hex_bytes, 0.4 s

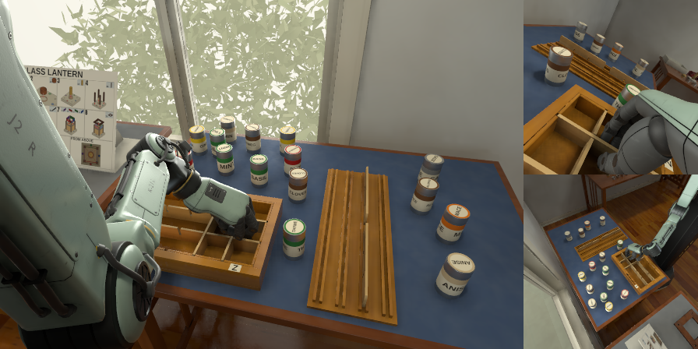R -76 575 538, 8 99 12, 97 -5 -24, 14, tips 19 40 149, 31 72 150, 9 73 151, -14 49 75. Base. Camera 622, -2 61 79, 100 3 0

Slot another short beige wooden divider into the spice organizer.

829841695800800800E108008008008008008008007F27FA8017FD821800800800
